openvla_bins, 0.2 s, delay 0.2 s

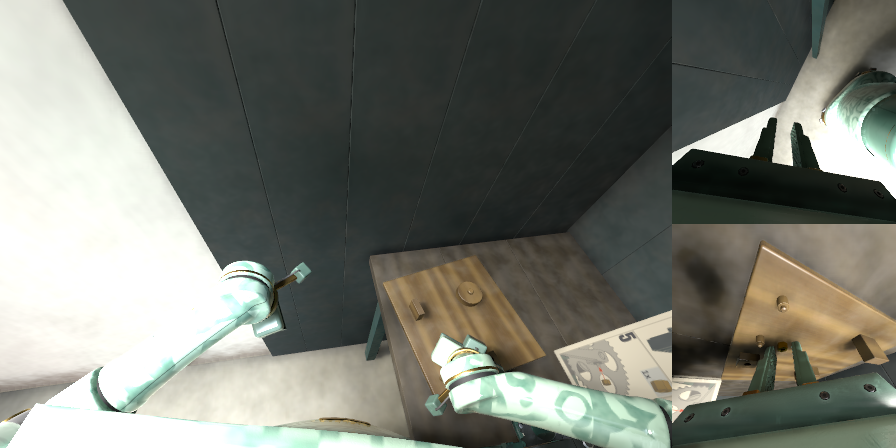R 261 262 636, 30 16 94, -84 -42 34, 23. L -128 173 633, 1 36 93, 34 88 -34, 21. Base. Head 5 52. Camera 690, 0 -62 -79

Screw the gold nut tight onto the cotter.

128 128 127 128 128 128 0 128 128 128 128 128 128 49 128 128 128 128 128
